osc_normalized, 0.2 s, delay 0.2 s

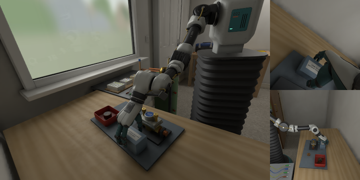R 617 -472 53, 0 0 -100, 87 -49 0, 75, tips 14 2 125, 24 91 125, 6 92 125, -10 40 66, -22 39 59. Base. Camera 962 -325 412, -87 -30 -40, -29 95 -8

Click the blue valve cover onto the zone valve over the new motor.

[-0.002, 0.001, -0.003, 0.000, 0.000, 0.000, -0.55, 0.000, 0.000, 0.000, 0.000, 0.000, 0.000, 0.000, 0.000, 0.000, 0.000, 0.000, 0.000, 0.000, 0.000, 0.000, 0.000, 0.000, 0.000]
